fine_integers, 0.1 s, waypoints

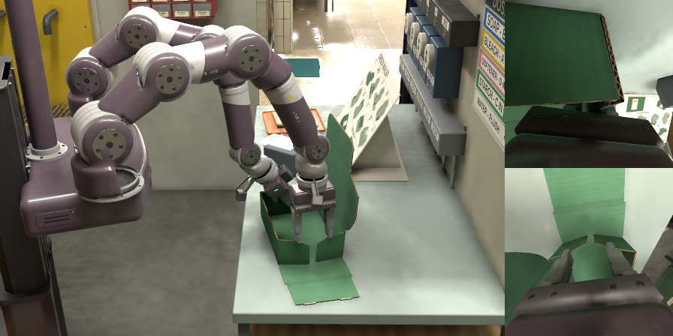R 497 -126 84, 3 0 -100, -100 3 -3, 63. L 531 112 34, 61 10 -78, 9 98 20, 23. Base. Camera 47 -1373 909, 22 87 -44, 97 -26 -3
49672,-12588,8360,-21726,22421,-343,6285,53057,11227,3437,2012,24772,2100,2266,0,0,0

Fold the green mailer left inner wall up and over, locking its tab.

49704,-12621,7894,-21857,22477,-97,6325,52941,11253,2027,1920,24824,2165,2049,-14,-51,4
